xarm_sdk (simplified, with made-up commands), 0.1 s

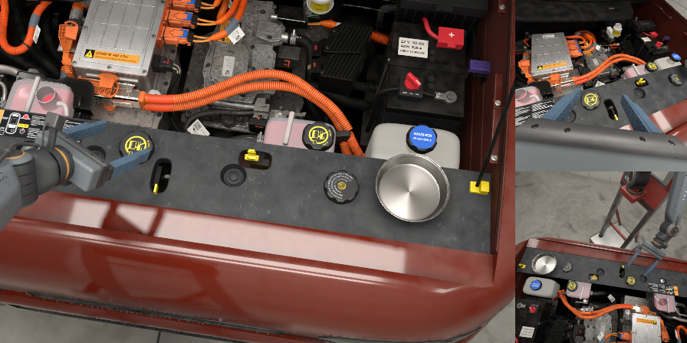R 481 500 138, 68 21 -70, 32 -95 3, 98. Camera 405 -63 1201, 22 31 -93, 81 -59 -1
arm.set_servo_cartesian([480.8, 500.2, 138.4, 177.6, -45.3, 20.5])
arm.set_gripper_position(651)

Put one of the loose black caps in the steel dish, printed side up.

arm.set_servo_cartesian([486.8, 520.4, 100.8, 179.6, -41.2, 23.1])
